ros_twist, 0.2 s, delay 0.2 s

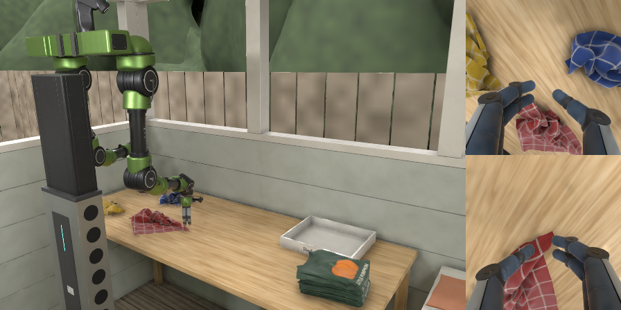R 414 -112 855, 0 0 -100, -77 -64 0, 26, tips 0 -22 145, 12 21 146, -12 21 146. L 515 310 939, 0 0 -100, 74 -67 0, 26, tips 0 23 146, 12 -20 146, -12 -21 146. Base. Camera -890 -1408 1659, 77 59 -25, 60 -80 -2

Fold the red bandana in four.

right_twist: {linear: {x: -0.005, y: 0.005, z: -0.003}, angular: {x: 0.00, y: 0.00, z: 0.00}}
right_gripper: {position: 0.026}
right_thumb: {thumb_x: 0.000, thumb_y: 0.000, thumb_z: 0.000}
right_index: {index_x: 0.000, index_y: 0.000, index_z: 0.000}
right_middle: {middle_x: 0.000, middle_y: 0.000, middle_z: 0.000}
left_twist: {linear: {x: 0.000, y: 0.000, z: 0.000}, angular: {x: 0.00, y: 0.00, z: 0.00}}
left_gripper: {position: 0.026}
left_thumb: {thumb_x: 0.000, thumb_y: 0.000, thumb_z: 0.000}
left_index: {index_x: 0.000, index_y: 0.000, index_z: 0.000}
left_middle: {middle_x: 0.000, middle_y: 0.000, middle_z: 0.000}
cmd_vel: {linear: {x: 0.000, y: 0.000}, angular: {z: 0.00}}
